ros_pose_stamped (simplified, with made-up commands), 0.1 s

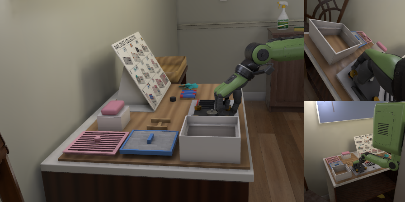R 457 -135 835, 0 0 -100, 100 5 0, 5, tips 2 32 123, 19 60 125, 7 45 69, -10 41 61. Base. Camera 831 896 1238, -12 -95 -30, -99 14 -6
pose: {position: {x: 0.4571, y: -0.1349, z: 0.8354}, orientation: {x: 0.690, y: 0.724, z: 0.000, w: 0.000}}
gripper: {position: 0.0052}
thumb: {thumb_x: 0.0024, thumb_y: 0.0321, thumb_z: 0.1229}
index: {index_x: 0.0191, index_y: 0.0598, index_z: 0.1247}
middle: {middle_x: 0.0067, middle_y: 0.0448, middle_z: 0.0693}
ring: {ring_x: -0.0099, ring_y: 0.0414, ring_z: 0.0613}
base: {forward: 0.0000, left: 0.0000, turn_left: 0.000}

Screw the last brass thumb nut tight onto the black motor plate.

pose: {position: {x: 0.4564, y: -0.1390, z: 0.8362}, orientation: {x: 0.693, y: 0.721, z: 0.000, w: 0.000}}
gripper: {position: 0.0000}
thumb: {thumb_x: 0.0165, thumb_y: 0.0391, thumb_z: 0.1219}
index: {index_x: 0.0171, index_y: 0.0548, index_z: 0.1227}
middle: {middle_x: 0.0067, middle_y: 0.0448, middle_z: 0.0685}
ring: {ring_x: -0.0099, ring_y: 0.0414, ring_z: 0.0611}
